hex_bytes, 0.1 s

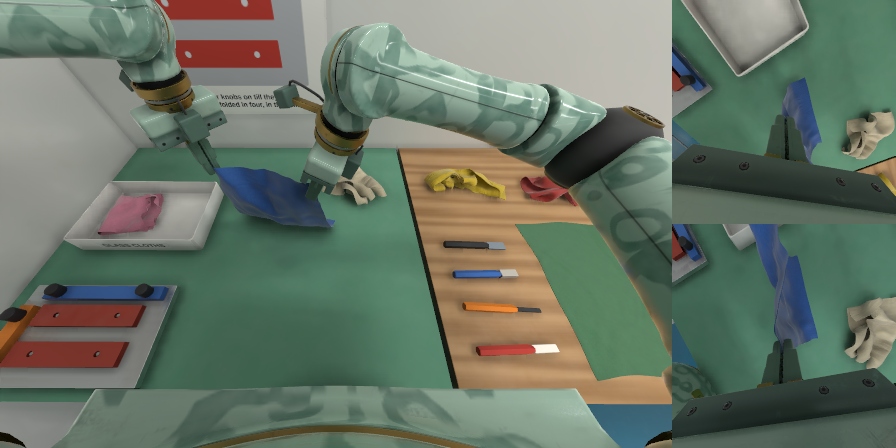R -41 298 280, -34 94 8, 25 1 97, 2. L -238 285 334, 0 100 0, 70 0 72, 2. Base. Head 0 55. Camera 1290, 0 82 57, 100 0 0

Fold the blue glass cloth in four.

7EE7B2839800800800F927DB7BC83C8017FF80FF2C800800800800800
